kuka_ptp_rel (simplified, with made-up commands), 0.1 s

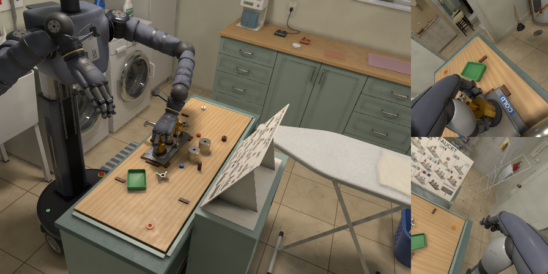R joints 83 57 -44 107 -110 103 -142, 528 -306 1259, 0 0 -100, 100 0 0, 96, tips 15 -12 123, 21 106 124, 4 106 125, -13 107 122, -28 104 102. L joints 75 29 -91 89 95 -48 -31, 520 8 935, 0 1 -100, -12 99 1, 33, tips 15 -23 124, 24 -70 126, 6 -71 125, -10 -41 58, -21 -40 53. Torso joints 762. Base. Camera 1194 -857 1774, -39 72 -58, 83 55 12

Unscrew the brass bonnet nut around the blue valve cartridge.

R: PTP_REL {A1 0.18, A2 -0.12, A3 0.00, A4 -0.11, A5 0.02, A6 0.15, A7 -0.02}
L: PTP_REL {A1 -0.10, A2 0.42, A3 -0.07, A4 2.89, A5 -9.30, A6 -0.47, A7 14.51}
L: GRIP(18.1)
L: SET_ring({ring_x -0.9, ring_y -0.7, ring_z -0.4})
SET_torso({t1 -1.0})
